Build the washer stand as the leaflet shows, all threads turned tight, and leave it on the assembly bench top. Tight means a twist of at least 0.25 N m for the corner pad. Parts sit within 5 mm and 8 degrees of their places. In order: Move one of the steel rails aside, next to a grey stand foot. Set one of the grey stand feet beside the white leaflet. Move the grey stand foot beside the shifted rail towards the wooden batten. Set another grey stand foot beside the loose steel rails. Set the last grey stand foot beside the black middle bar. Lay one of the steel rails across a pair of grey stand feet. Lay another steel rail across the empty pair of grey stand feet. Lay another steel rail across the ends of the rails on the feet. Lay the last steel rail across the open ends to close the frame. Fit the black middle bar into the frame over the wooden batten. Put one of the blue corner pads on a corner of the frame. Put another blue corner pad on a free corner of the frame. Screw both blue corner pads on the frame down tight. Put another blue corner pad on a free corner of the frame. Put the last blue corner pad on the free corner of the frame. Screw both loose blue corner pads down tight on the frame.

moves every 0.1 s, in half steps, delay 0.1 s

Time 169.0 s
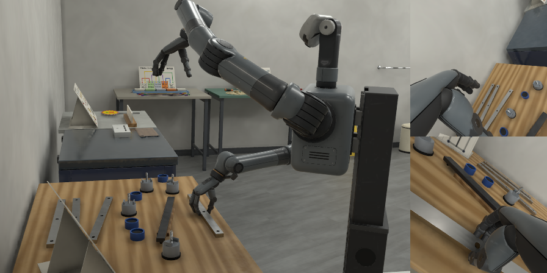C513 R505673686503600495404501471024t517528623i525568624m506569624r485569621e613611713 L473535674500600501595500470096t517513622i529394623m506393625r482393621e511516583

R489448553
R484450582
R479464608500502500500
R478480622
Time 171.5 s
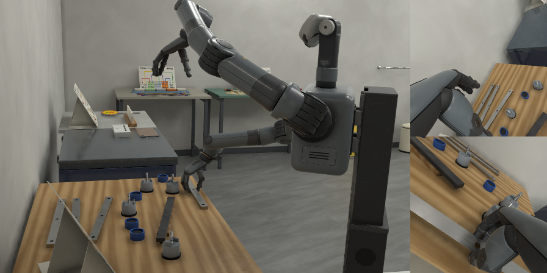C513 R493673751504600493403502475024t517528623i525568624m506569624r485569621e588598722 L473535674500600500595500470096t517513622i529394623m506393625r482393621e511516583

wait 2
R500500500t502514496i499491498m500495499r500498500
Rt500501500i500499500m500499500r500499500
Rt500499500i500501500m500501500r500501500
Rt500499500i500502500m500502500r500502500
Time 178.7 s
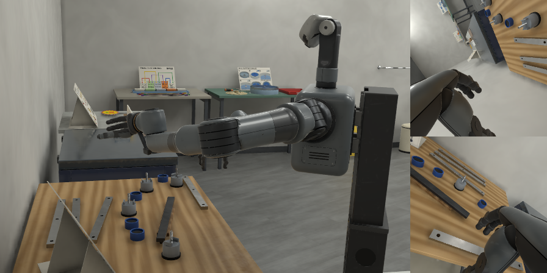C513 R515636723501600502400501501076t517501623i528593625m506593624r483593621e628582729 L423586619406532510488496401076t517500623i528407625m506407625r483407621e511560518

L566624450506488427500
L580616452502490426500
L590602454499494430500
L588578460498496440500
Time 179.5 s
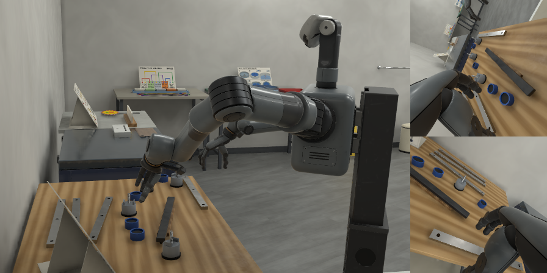C513 R515636723501600502400501501076t517501623i528593625m506593624r483593621e628582729 L457627601464593503499503400076t517500623i528407625m506407625r483407621e517536514

L575554479495500453500
L569562478498500458500
L558572483499500469500
L542572488499500481500
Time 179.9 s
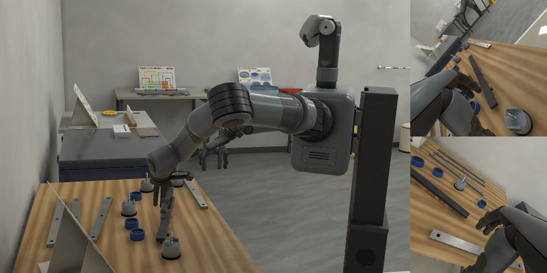C513 R515636723501600502400501501076t517501623i528593625m506593624r483593621e628582729 L475642596496600501501501400076t517500623i528407625m506407625r483407621e516542514

L522558495
L509536498
hold
L500502500
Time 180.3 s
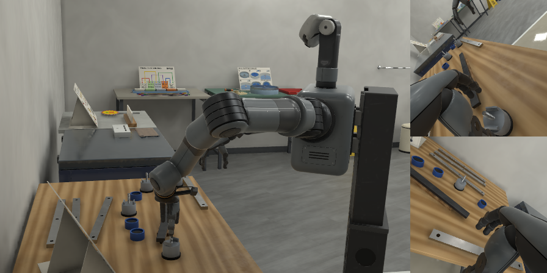C513 R515636723501600502400501501076t517501623i528593625m506593624r483593621e628582729 L478650595500600500500500400076t517500623i528407625m506407625r483407621e514546515

hold
hold
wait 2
L498514500
L498528500e488508514
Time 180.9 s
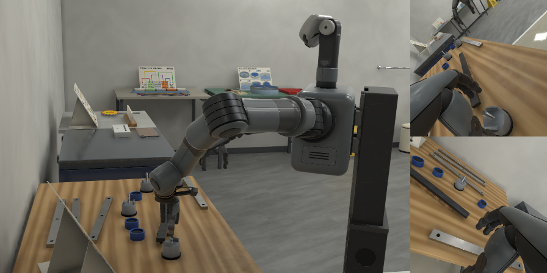C513 R515636723501600502400501501076t517501623i528593625m506593624r483593621e628582729 L478651595499600500500500400076t517500623i528407625m506407625r483407621e514546515

L498536500e488512514
L498538500500500502500
L499542498
L500546498t500495500i500502500m500503500r500503500
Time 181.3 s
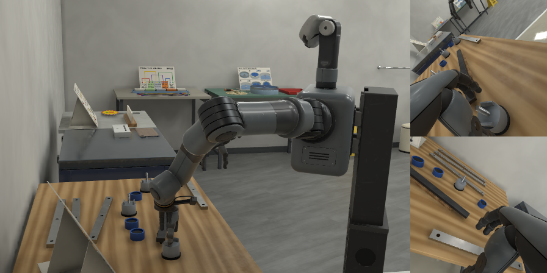C513 R515636723501600502400501501076t517501623i528593625m506593624r483593621e628583729 L477660595499600500501500400076t517500623i528407625m506407625r483407621e511550518

L500544500t500493500i500504500m500505500r500505500
L500536500m500505500
L500520500t500496500i500504500m500505500r500505500
L500506500i500504500
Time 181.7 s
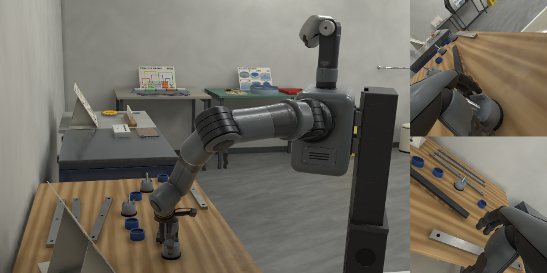C513 R515636723501600502400501501076t517501623i528593625m506593624r483593621e628583729 L477667595499600500501500400066t517493623i527411625m506412625r484411621e510555520

Lt500498500i500500499m500501500
Lt500492500i500503500m500502500r500505500
L500500500t500495500i500504500m500505500
Lt500495500i499510500m500510500r500505500
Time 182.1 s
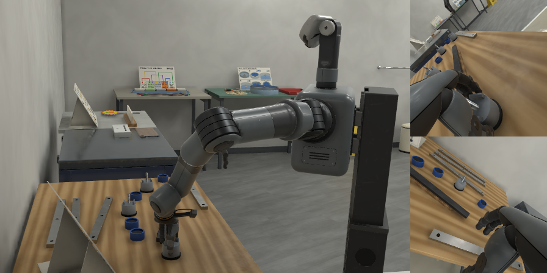C513 R515636723501600502400501501076t517501623i528593625m506593624r483593621e628583729 L477667595499600500501500400058t517489623i527414625m506414625r484416621e510556520

Lt500496500i499506500m500505500r500505500
Li500505500m500505500r500505500
Lt500495500m500502500r501506500
Lt501482498i499510499m500505499
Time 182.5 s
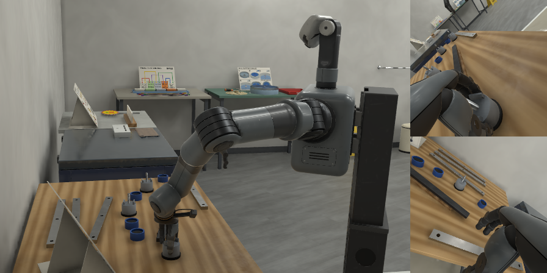C513 R515636723501600502400501501076t517501623i528593625m506593624r483593621e628583729 L477667595499600500501500400050t517487623i527420625m506421625r485422621e510556520

Lt502470494i499516498m500509498
Lt502469493i499517497
Li499518497m500511498r500502500
Lt503473494i499517497r500503500
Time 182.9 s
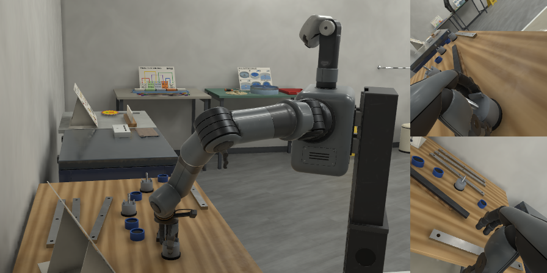C513 R515636723501600502400501501076t517501623i528593625m506593624r483593621e628583729 L477667595499600500501500400046t516484623i526421625m506421625r485425621e510556520

Lt503477495i499515497
Lt503479496i499513498m500510498
L500496500t503483497i499511498m500508498
L500480500t503484498i499510499
L500458500t502485498m500507499
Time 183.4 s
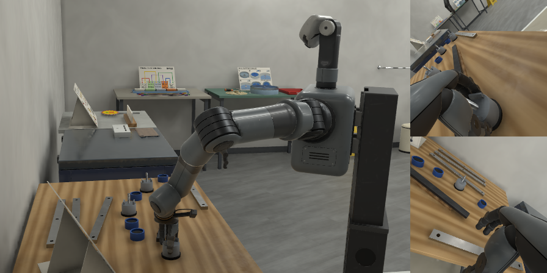C513 R515636723501600502400501501076t517501623i528593625m506593624r483593621e628583729 L477667595499600500501500400047t517485624i526421625m506421625r485428621e510555519

L500428500e515452483
L502406499e522442477
L500398500t501485498i499509499e530444472
L502406500e531454473
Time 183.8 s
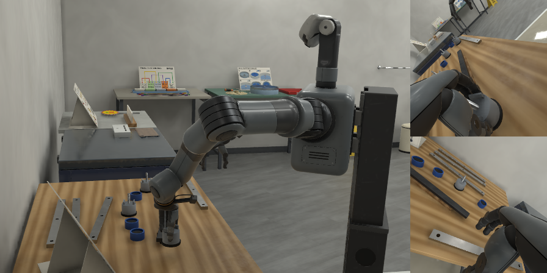C513 R515636723501600502400501501076t517501623i528593625m506593624r483593621e628582729 L477653595498600500501500400047t517485624i526421625m506421625r485428621e513546516

L500424500e526468480
L500448500e518480486
L500474500e507490496
hold
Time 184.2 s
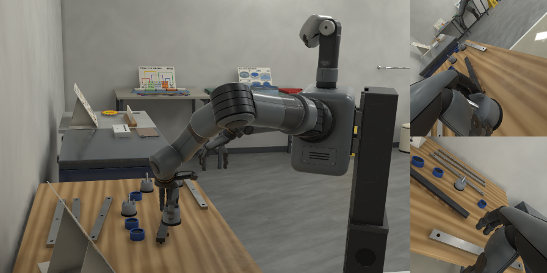C513 R515636723501600502400501501076t517501623i528593625m506593624r483593621e628582729 L477636595498600500501500400047t517485624i526421625m506421625r485428621e519539511

hold
hold
B504500496
Lm500506498 B516500483
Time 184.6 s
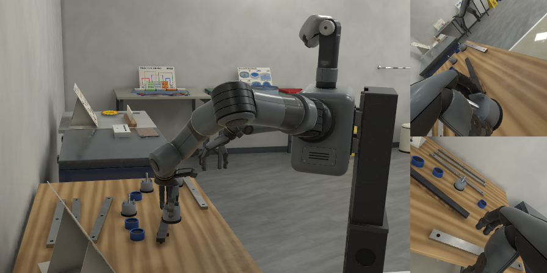C513 R515636723501600502400501501076t517501623i528593625m506593624r483593621e628582729 L477636595499600500501500400047t517485624i526421625m506421625r485428621e519539511

B531499464
R493506504 L491504504 B544497442
R492508508 L489504510 B552496430
R498506510 L495502511 B553495433
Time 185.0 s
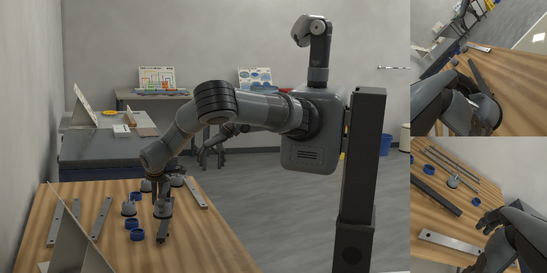C513 R512635732500600502400500507076t517501623i528593625m506593624r483593621e626582731 L467636606498600501494501400047t517485624i526421625m506421625r485428621e502539521

R503502505 B545496443
Lt501484498i499510499 B532497459
R508492492 B516497479
hold
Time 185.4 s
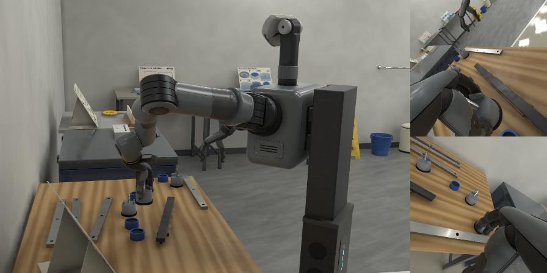C513 R514637754501600501403501523076t517501623i528593625m506593624r483593621e627582734 L449637637499600500479499402047t517485624i526421625m506421625r485428621e472539546

R502494490 L505494489
L501496494
hold
hold
